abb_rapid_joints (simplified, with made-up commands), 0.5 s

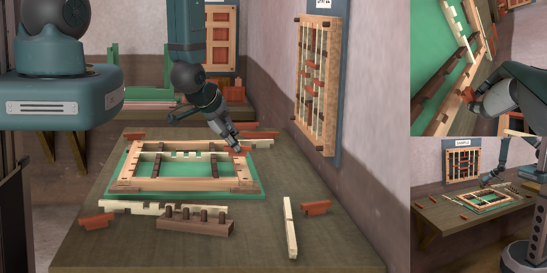R joints -48 44 133 -46 -48, 386 341 83, 55 -5 -83, 10 100 0, 1, tips 16 36 124, 16 58 125, 6 45 62. Torso joints 717. Base. Camera 313 -989 413, 0 97 -22, 100 0 1
MoveAbsJ [-48.1,44.4,132.7,-45.7,-47.7], v10, fine, tool0;
g_MoveTo 0.5;
Set_thumb [15.5,36.0,123.7];
Set_index [15.9,58.0,125.3];
Set_middle [6.5,45.0,62.4];
Set_torso [716.8];
Set_base [0.0,0.0,0.0];

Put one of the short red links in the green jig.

MoveAbsJ [-50.9,43.8,130.1,-41.1,-44.4], v40, fine, tool0;
g_MoveTo 0.4;
Set_thumb [16.6,46.9,120.1];
Set_index [17.8,46.2,121.2];
Set_middle [6.5,45.0,62.3];
